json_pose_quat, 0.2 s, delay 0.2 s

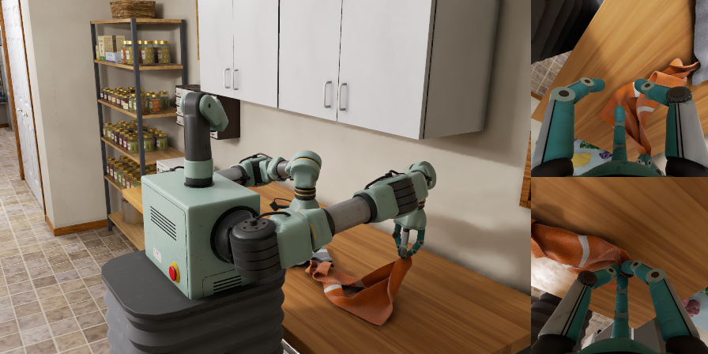R 641 -80 145, -5 9 -99, 0 -100 -9, 3, tips 0 -6 148, 11 5 148, -6 9 147. L 382 67 173, 0 0 -100, 29 96 0, 49, tips 0 33 147, 28 -16 146, -28 -16 147. Base. Camera -441 -989 765, 53 80 -28, 84 -55 1
{"right": {"position": [0.641, -0.080, 0.145], "rotation": [0.044, -0.999, 0.000, 0.025], "gripper": 0.003, "thumb": [0.000, -0.006, 0.148], "index": [0.011, 0.005, 0.148], "middle": [-0.006, 0.009, 0.147]}, "left": {"position": [0.382, 0.067, 0.173], "rotation": [0.002, -0.148, -0.989, -0.001], "gripper": 0.049, "thumb": [0.000, 0.033, 0.147], "index": [0.028, -0.016, 0.146], "middle": [-0.028, -0.016, 0.147]}, "base": [0.000, 0.000, 0.000]}

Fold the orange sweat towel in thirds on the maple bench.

{"right": {"position": [0.642, -0.081, 0.145], "gripper": 0.025, "thumb": [0.000, 0.019, 0.131], "index": [-0.018, -0.010, 0.125], "middle": [0.018, -0.011, 0.125]}, "left": {"position": [0.408, 0.009, 0.140], "rotation": [0.000, -0.116, -0.993, -0.001], "gripper": 0.050, "thumb": [0.000, 0.033, 0.146], "index": [0.028, -0.017, 0.146], "middle": [-0.029, -0.016, 0.147]}}
